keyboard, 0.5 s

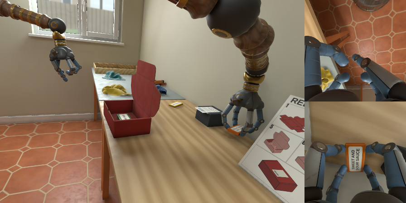R 435 322 714, 0 100 0, 15 0 99, 76, tips 0 -48 178, 47 2 178, 2 47 178, -47 -2 178. L -479 241 992, 13 99 -6, -61 3 -79, 15, tips 0 0 179, 34 0 132, 0 -34 132, -34 0 132. Base. Camera 380, 3 31 95, 99 -10 0

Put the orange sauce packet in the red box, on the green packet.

R> r54 x15 index 1 -1 0 middle -2 0 0 L> x1
